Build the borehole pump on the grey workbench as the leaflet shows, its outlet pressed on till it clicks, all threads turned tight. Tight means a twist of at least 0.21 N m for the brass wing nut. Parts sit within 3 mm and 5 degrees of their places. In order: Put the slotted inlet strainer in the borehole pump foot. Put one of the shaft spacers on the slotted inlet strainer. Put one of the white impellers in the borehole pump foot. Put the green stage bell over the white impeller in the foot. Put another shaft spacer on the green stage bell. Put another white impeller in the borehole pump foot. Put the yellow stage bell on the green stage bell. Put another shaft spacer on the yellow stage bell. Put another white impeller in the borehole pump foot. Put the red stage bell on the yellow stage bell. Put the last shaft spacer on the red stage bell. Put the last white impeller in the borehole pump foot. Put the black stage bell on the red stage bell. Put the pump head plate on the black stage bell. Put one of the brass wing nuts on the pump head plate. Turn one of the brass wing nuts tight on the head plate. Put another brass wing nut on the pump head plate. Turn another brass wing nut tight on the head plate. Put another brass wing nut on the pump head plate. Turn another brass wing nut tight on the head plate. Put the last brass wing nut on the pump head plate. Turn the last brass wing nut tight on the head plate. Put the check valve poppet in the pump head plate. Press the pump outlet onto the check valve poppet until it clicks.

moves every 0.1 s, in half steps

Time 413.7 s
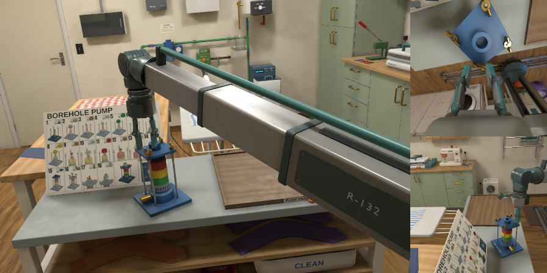C520 R452587489500600500600500503031e467534470

R500500498500352500500
R500500500500354500500
R500500500500354500500
R500500500500352500500
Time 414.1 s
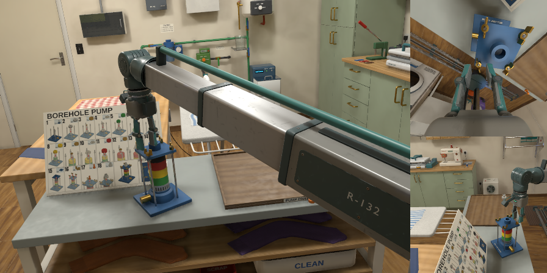C520 R452587489500600500565500576031e467534470

R500500500500352500500
R500500500500352500500
R500500500502352500500
R500500500502352500500
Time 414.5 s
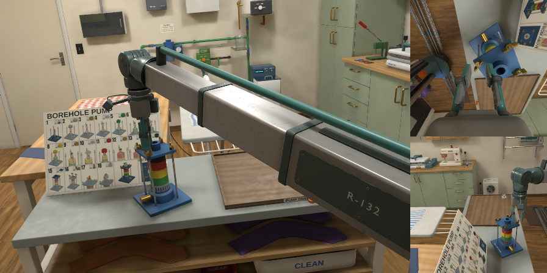C520 R452587489500600500486500599031e467534470

R500500500502352500500
R500500500500352500500
R500500500500352500500
R500500500500354500500
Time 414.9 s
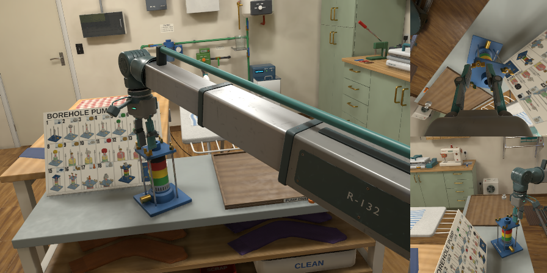C520 R452587489499600500416500555031e467534470

R500500500500354500500
R500500500500356500500
R500502500500376500500
R500504500500404500500
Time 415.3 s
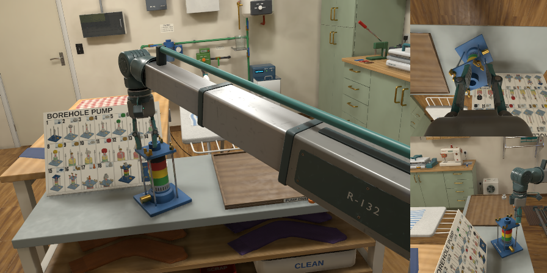C520 R452587489500600500403499477031e467534470

R500510500500442500500
R500516500
R500514500
hold
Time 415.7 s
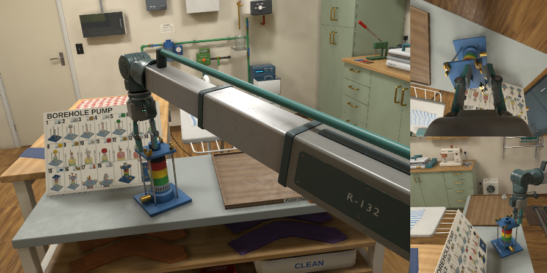C520 R452589489500600499412500453031e467536470

R500502500
hold
hold
R500500500500522500477
R500500500500548500500
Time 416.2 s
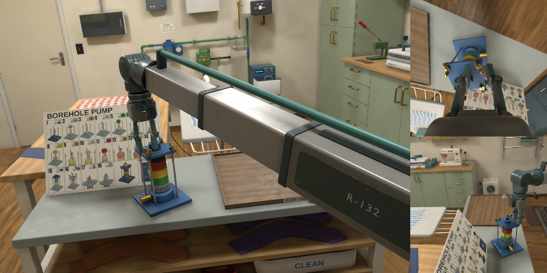C520 R452589489500600499411500455031e467537470

R500500500500588500500
R500500500500620500500
R500500500500642500500
R500500500500650500500
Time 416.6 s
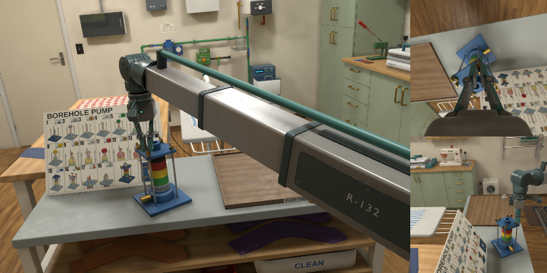C520 R452589489499600500401500513007e467537470

R500500500500652500500
R500500500500652500500
R500500500500654500500
R500500500500654500500
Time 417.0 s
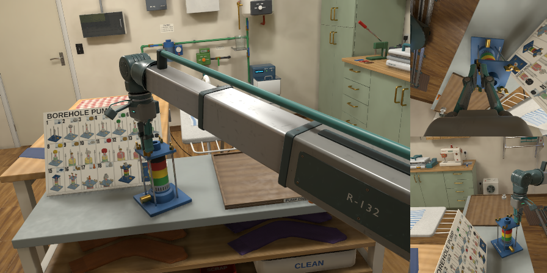C520 R452589489499600500446500584007e467537470

R500500500500654500500
R500498502500652500500
R500498502500652500500
R500498502500654500500
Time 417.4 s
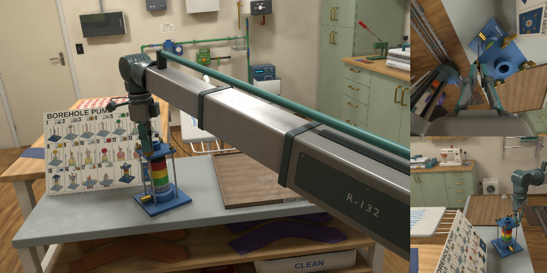C520 R452589489500600500530500595007e467537470

R500500502500654500500
R500500502500654500500
R500500502500654500500
R500500502500654500500
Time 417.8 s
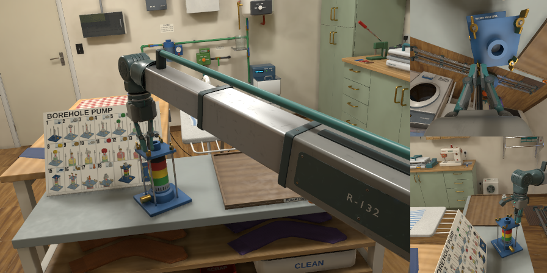C520 R452589489500600500593500538007e467537470

R500500500500652500500
R500500500500652500500
R500500500500652500500
R500500500500654500500
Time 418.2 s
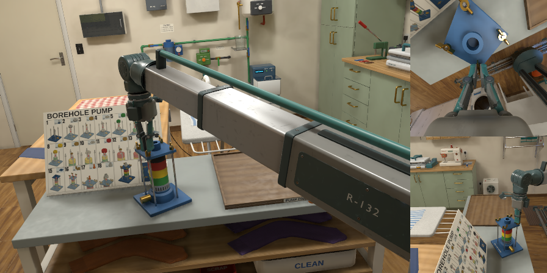C520 R452589489500600500589500454007e467537470

R500500500500654500500
R500500500500654500500
R500500500500654500500
R500500500500654500500
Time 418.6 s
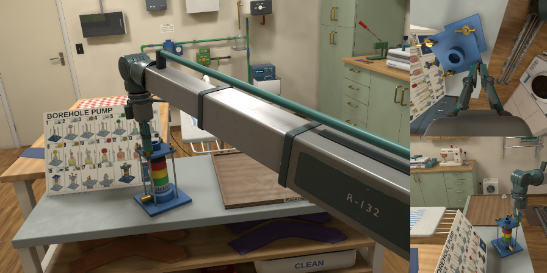C520 R452589489500600499521499402007e467537470

R500500500500652500500
R498500502502644500500
R498500502502604500500
R500500502502558500500
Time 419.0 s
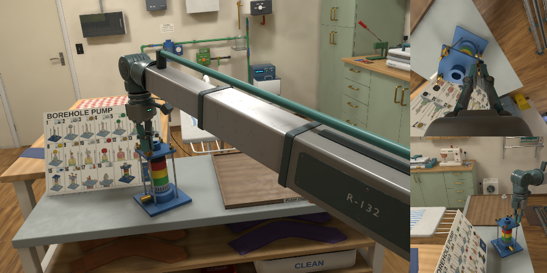C520 R452589489500600500444500417007e467537470

R500500502500522500500
hold
hold
hold
R502494500500500500524
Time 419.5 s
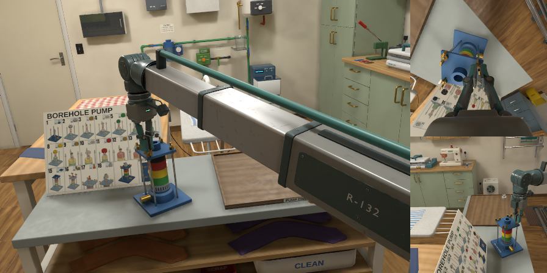C520 R451589489500600500436500423007e467537470

R502490500500496500500
R502486500500478500500
R500488500500452500500
R498492500500414500500
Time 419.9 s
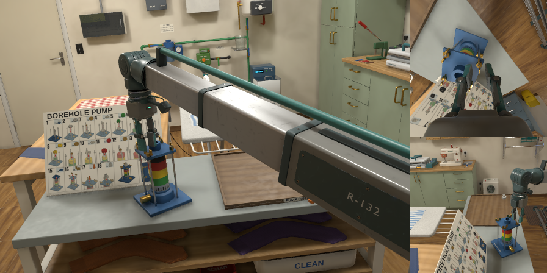C520 R452587489500600500444500417031e467535470

R498496500500384500500
R500500500500364500500
R500500500500356500500
R500500500500354500500
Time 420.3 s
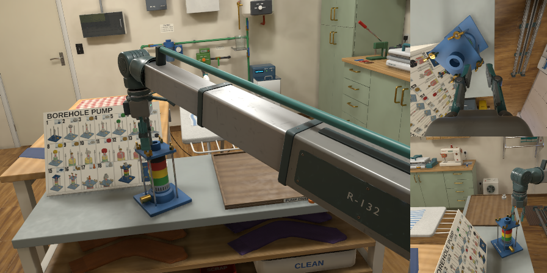C520 R452587489500600500512500401031e467535470

R500500500500352500500
R500500500500352500500
R500500500500352500500
R500500500500352500500
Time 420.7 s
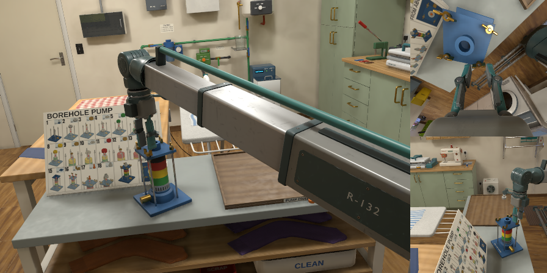C520 R452587489500600500582500443031e467535470

R500500500500352500500
R500500500500352500500
R500500500500354500500
R500500500500354500500
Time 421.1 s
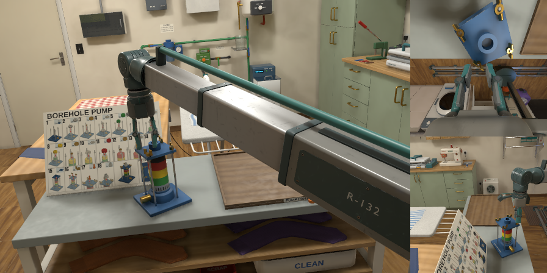C520 R452587489500600500597500524031e467535470

R500500500500352500500
R500500500500352500500
R500500500500352500500
R500500500500352500500
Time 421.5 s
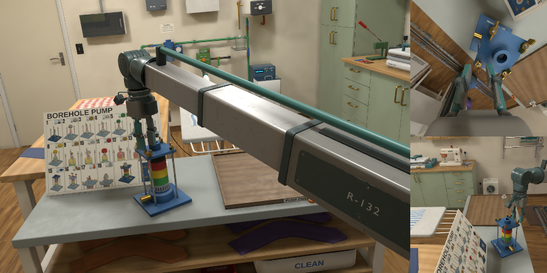C520 R452587489500600500547500588031e467535470

R500500500500352500500
R500500500500352500500
R500500500500352500500
R500500500500352500500
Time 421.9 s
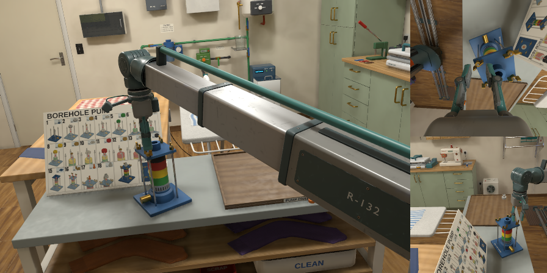C520 R452587489500600500465500594031e467534470

R500500500500354500500
R500500500500354500500
R500500500502352500500
R500500500502352500500
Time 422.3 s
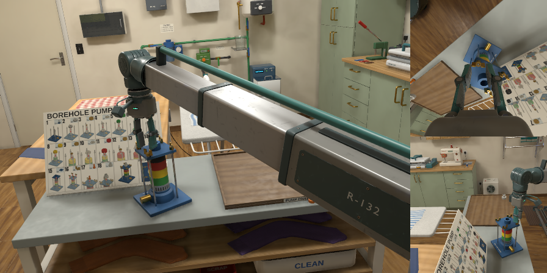C520 R452587489500600500407500536031e467534470

R500502500500356500500
R500502500500378500500
R500504500500404500500
R500510500500442500500
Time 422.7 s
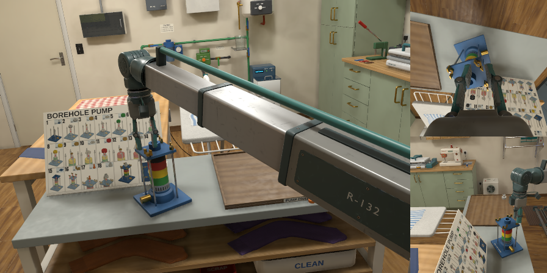C520 R452587489500600500406500465031e467535470

R500516498
R500516500500490500500
hold
R500502500
